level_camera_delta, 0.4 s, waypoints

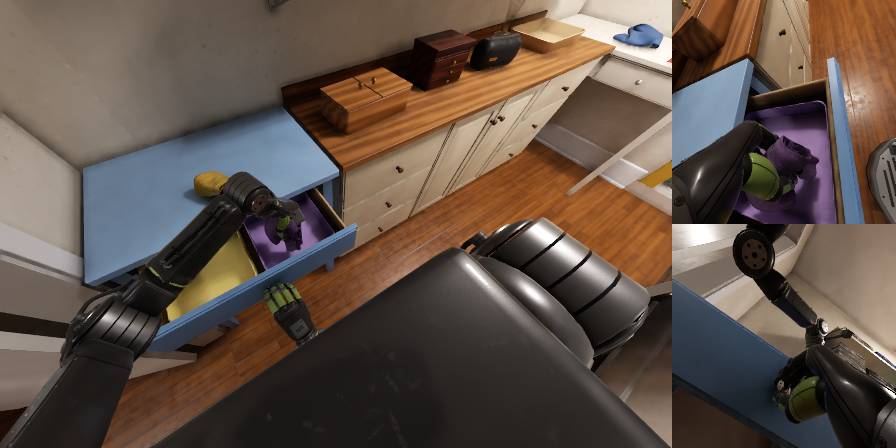R -172 605 170, -60 19 78, -13 -98 14, 3, tips 16 36 123, 23 57 125, 5 50 123, -12 52 122, -28 54 109. L -135 543 324, -12 97 -22, -42 -25 -87, 15, tips 15 -28 124, 21 -58 126, 4 -59 125, -13 -52 122, -28 -54 109. Base. Camera 640, 0 84 54, 100 0 0

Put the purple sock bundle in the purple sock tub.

R500496497500500501497t503529486i497483493m500496498r500500500l500500500 L510549515516500492497t500498500i500501500m500501500r500500499l500500500 B500500500
